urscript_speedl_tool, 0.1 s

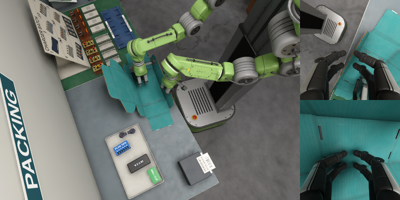R -69 1045 517, 2 98 -20, 37 -20 -91, 14, tips 19 -14 145, 18 16 147, -18 16 147, -18 -16 146. L 93 969 443, 4 100 6, -71 7 -70, 18, tips 18 17 146, 18 -17 146, -18 -23 146, -18 15 147. Base. Camera 1886, -1 93 36, 100 2 0

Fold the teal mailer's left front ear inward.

speedl(in_tool([0.000, 0.000, 0.000, 0.00, 0.00, 0.00]), a=5) # right
rq_move(197) # right
set_thumb([-0.011, -0.001, 0.003]) # right
set_index([0.000, 0.000, 0.000]) # right
set_middle([0.000, 0.000, 0.000]) # right
set_ring([0.000, 0.000, 0.000]) # right
speedl(in_tool([0.067, 0.020, -0.009, 0.92, 0.01, -0.88]), a=5) # left
rq_move(233) # left
set_thumb([0.000, -0.013, 0.000]) # left
set_index([0.000, 0.011, 0.000]) # left
set_middle([0.000, 0.000, 0.000]) # left
set_ring([0.000, -0.014, 0.000]) # left
set_base([0.000, 0.000, 0.00])
